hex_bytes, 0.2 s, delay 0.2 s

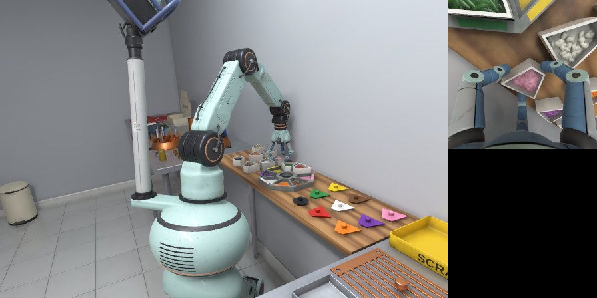R 246 480 1326, 0 100 1, -69 0 73, 62, tips 0 -32 147, 37 21 146, -37 21 146. Camera 512, -3 29 96, 100 9 0

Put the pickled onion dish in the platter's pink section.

800800800800800800ADE80082A7F97BF7D87FA8487E07FA
